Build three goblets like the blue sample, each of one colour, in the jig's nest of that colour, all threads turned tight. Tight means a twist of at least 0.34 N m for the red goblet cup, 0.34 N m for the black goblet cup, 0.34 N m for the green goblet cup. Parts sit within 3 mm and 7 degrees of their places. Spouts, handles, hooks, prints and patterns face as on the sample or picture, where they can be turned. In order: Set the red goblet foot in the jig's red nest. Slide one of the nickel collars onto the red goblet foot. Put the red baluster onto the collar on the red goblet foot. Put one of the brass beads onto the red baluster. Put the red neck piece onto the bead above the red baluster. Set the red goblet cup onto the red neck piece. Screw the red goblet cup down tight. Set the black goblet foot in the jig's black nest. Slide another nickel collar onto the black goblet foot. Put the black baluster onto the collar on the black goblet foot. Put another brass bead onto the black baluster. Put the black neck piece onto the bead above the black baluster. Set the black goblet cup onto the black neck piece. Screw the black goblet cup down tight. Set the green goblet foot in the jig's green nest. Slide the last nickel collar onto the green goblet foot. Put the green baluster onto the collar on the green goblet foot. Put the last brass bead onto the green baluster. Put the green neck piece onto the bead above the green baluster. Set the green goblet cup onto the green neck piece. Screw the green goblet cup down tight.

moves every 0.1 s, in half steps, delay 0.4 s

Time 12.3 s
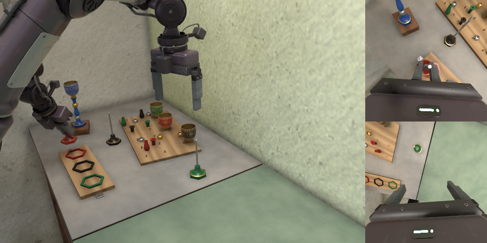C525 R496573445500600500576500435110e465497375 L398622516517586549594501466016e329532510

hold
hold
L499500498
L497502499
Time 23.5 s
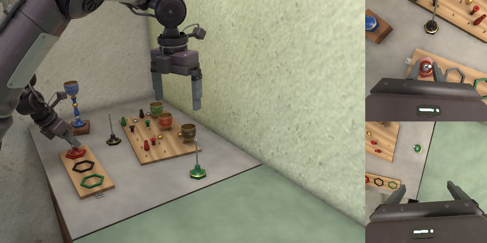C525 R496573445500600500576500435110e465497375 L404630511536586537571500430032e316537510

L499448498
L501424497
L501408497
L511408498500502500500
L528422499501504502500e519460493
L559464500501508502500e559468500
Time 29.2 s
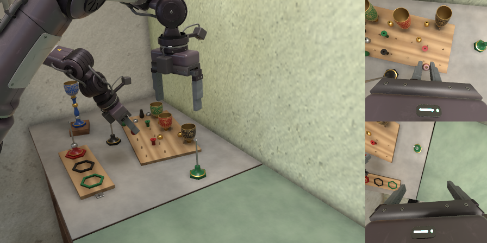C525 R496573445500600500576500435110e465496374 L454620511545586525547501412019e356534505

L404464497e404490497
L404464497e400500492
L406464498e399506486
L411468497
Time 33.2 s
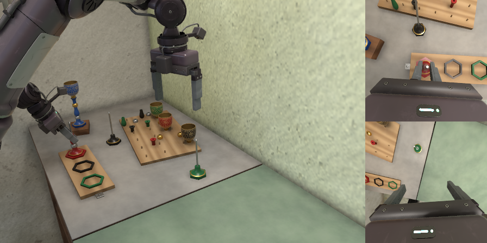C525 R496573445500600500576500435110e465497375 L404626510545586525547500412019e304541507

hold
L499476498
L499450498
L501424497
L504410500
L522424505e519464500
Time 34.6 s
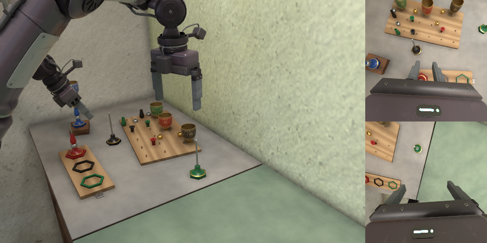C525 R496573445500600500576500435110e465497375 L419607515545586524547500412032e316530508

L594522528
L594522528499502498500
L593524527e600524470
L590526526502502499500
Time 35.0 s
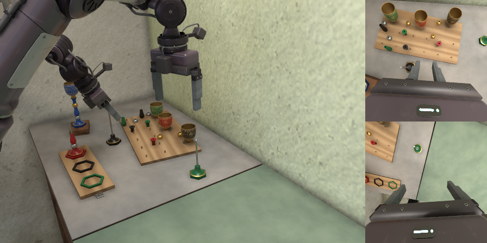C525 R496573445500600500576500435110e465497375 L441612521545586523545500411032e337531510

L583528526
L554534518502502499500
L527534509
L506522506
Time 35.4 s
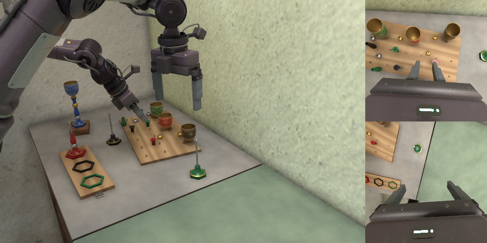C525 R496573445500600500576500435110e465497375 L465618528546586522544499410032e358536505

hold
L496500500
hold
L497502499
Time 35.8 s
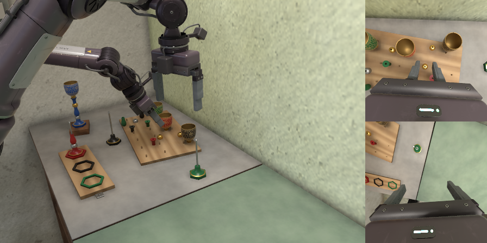C525 R496573445500600500576500435110e465497374 L476625531546586522543500409032e372543498

L497518499
L497534499
L496542500
L497544499
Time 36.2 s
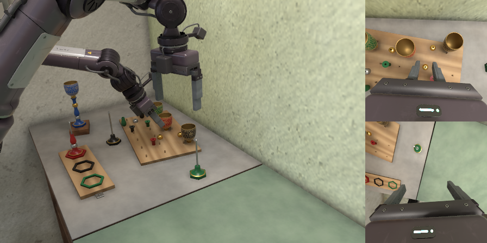C525 R496573445500600500576500435110e465497374 L476625531547586522543500410032e373544498

L496536498
L496524498
hold
L497502499
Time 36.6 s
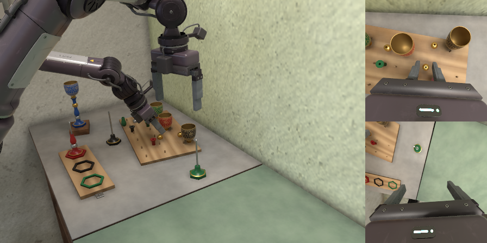C525 R496573445500600500576500435110e465497374 L476633531546586522543500410032e374548498

hold
hold
hold
hold
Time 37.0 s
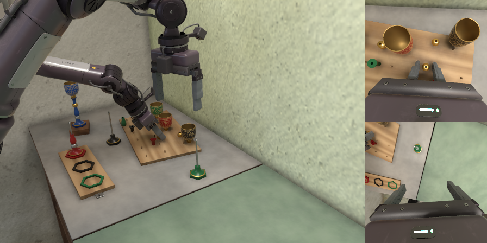C525 R496573445500600500576500435110e465497374 L476638531546586522543500410032e375551497

L494498499
hold
L496496500
hold
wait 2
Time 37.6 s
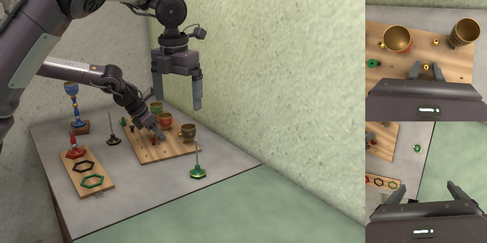C525 R496573445500600500576500435110e465497374 L476638531546586522543500410032e375552497

L496498498500500500484
hold
hold
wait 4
L496498500500500500495
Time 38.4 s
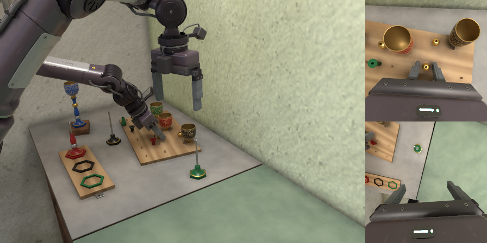C525 R496573445500600500576500435110e465497374 L476638531546586522543500410032e375551497

hold
hold
hold
L496476498
L493452497
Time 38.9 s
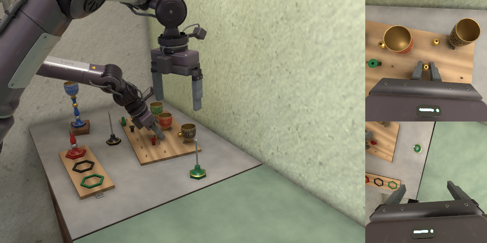C525 R496573445500600500576500435110e465497374 L476638532546586522543500410019e375551497

L474434493
L453428485500498500500
L428440479500494500500
L410458474500494500500
L402468472500494500500e415470530
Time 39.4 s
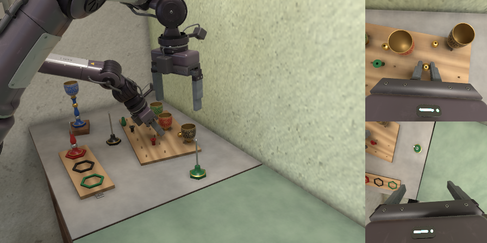C525 R496573445500600500576500435110e465497374 L475633531546586522543500410019e374548498

L404468471498494501500e417472522
L404470471498492501500e420476515
L404470471500492500500e419482511
L404470471500494500500e416484506
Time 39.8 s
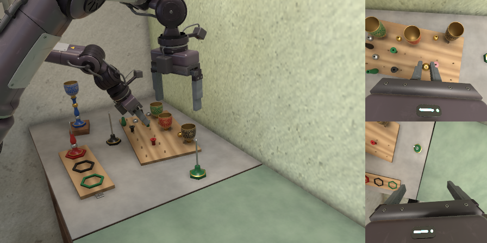C525 R496573445500600500576500435110e465497374 L461621527546586524545501411019e357538506

L404468471498494501500
L404468471498494501500
L406468472498492501500
L406470472498492501500
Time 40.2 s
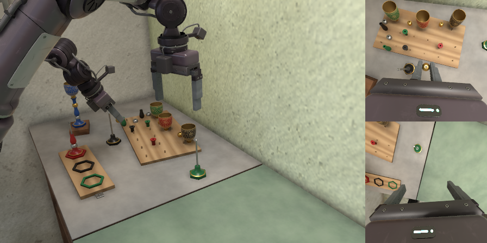C525 R496573445500600500576500435110e465497375 L440614521545585527550500414019e338532510

L412474473501494502500
L433490481501496502500
L458506486
L481510493498498501500
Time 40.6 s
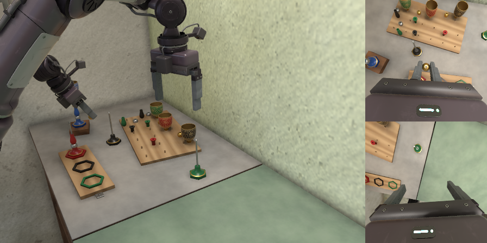C525 R496573445500600500576500435110e465497375 L422607516544585528554500416019e318530509

hold
L499500498
hold
hold
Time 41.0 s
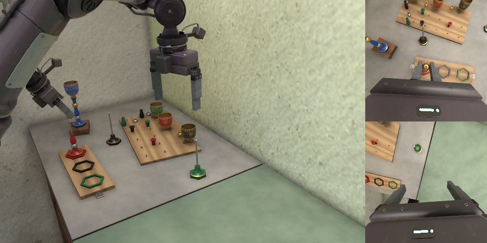C525 R496573445500600500576500435110e465497375 L405604510543585530557500418019e304533506

L498500497
L498504497e507496500
L501508497e506496501
L501510497e504500502
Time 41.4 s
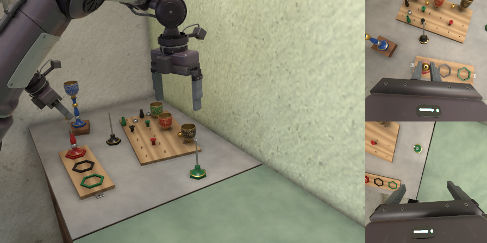C525 R496573445500600500576500435110e465497375 L404605511542586530558500418019e304533506

L499514498
L499520498
L499532498
L497540499
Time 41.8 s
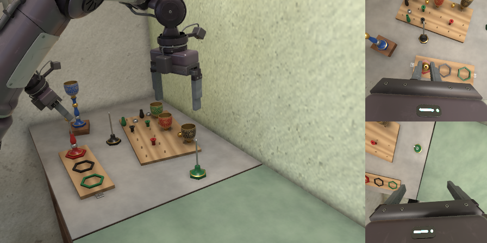C525 R496573445500600500576500435110e465497375 L404606510542586529558500418019e304533506

L499538498
L499530498
L499516498
hold
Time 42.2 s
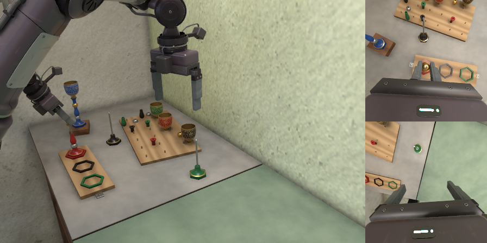C525 R496573445500600500576500435110e465497375 L404611510542586530558500418019e305534507

hold
L498500497500500500513
hold
L499500498
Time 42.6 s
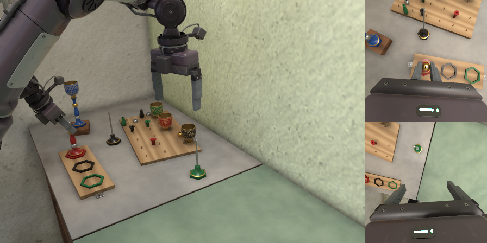C525 R496573445500600500576500435110e465497375 L404618510542586530557500418019e305537507

hold
hold
hold
hold
hold
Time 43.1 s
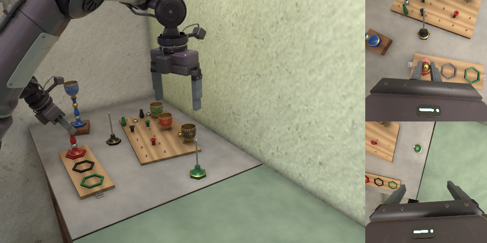C525 R496573445500600500576500435110e465497375 L404618510542586530557500418028e305537507

hold
hold
L501498497
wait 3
L499474498
L503448498
L519436500e518466498
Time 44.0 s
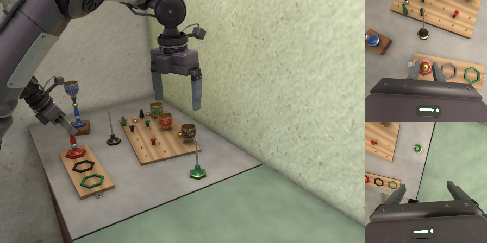C525 R496573445500600500576500435110e465497375 L404618510542586530557500418032e306537508

L540442503500502500500
L570472510
L595506516500504500500
L605522516
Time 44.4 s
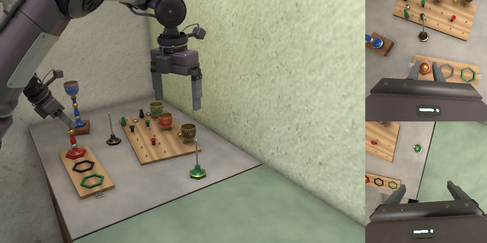C525 R496573445500600500576500435110e465497375 L405611510542586529557500418032e305536507

L607524515500504500500
L604522515502504499500e607502497
L601520514502504499500
L604520515502504499500
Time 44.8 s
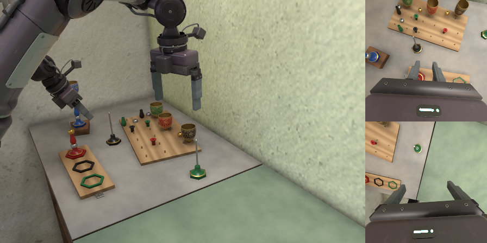C525 R496573445500600500576500435110e465497375 L422607513543586528556500417032e319530509

L604522515502504499500
L601524517502504499500
L593526517
L564534512501502497500
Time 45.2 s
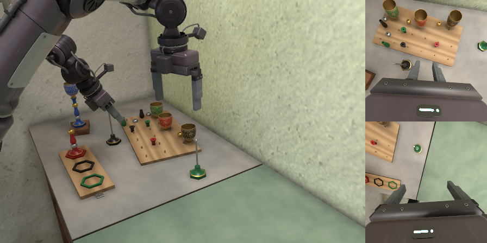C525 R496573445500600500576500435110e465496375 L446612517543586527553500415032e342530508

L534536505
L509522504
hold
L495500503500500500500
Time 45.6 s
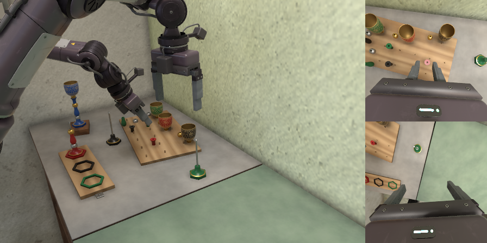C525 R496573445500600500576500435110e465496375 L468618520544586526551500414032e363536502

hold
hold
hold
hold
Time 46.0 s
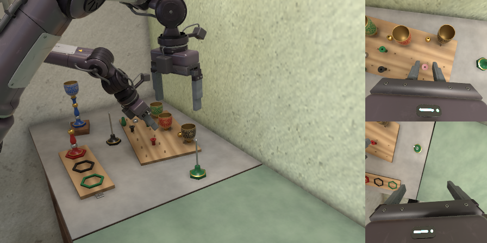C525 R496573445500600500576500435110e465496374 L471623521544586526551500414032e368540501

hold
L494498499
hold
hold
hold
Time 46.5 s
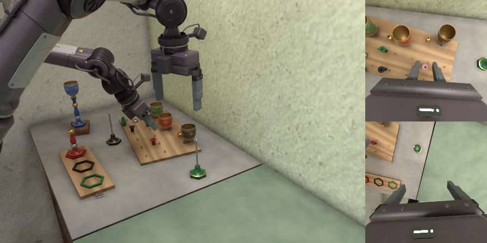C525 R496573445500600500576500435110e465496375 L471623521544586526551500414032e368540501

L498516501
L498534501
L497544499
L498542501
L497536499
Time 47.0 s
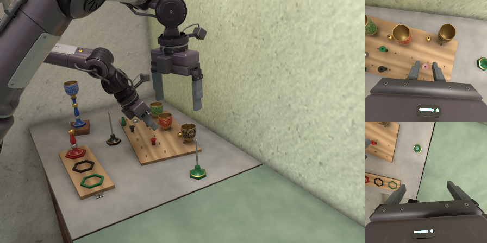C525 R496573445500600500576500435110e465496374 L470623521544586526551500414032e368540501

L496526498
L496512498
hold
hold
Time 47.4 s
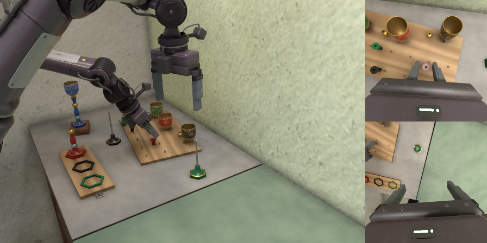C525 R496573445500600500576500435110e465496375 L471632522544586526551500414032e369545501

L497498499500500500483
hold
hold
L497498499
hold
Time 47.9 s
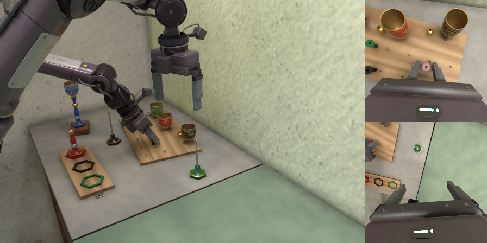C525 R496573445500600500576500435110e465496374 L470636521544586526551500414032e370547500

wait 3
L497474499
L492448498
L471430495e471454511
L444428490
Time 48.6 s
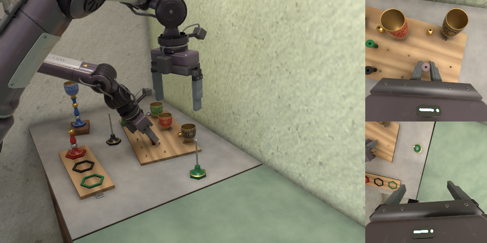C525 R496573445500600500576500435110e465496374 L470636521544586526551500414020e370547500

L420438486
L405456484
L398464484
L395466484
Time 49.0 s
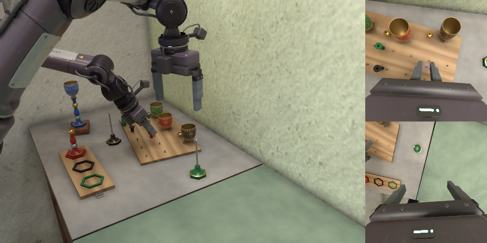C525 R496573445500600500576500435110e465496374 L468626521544586526551500414020e366541502

L397464482
L398464481e405482503
L398464481e404486497
L397464482e400496492
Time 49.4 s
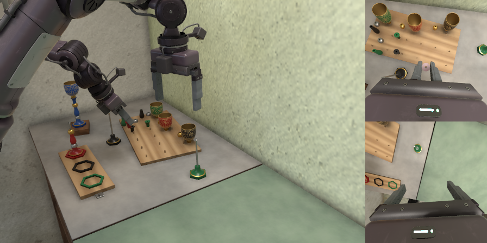C525 R496573445500600500576500435110e465496375 L452616518544586526551500414020e347533508

L398466481e400504488
L404470483e406510482
L428486487
L454504491
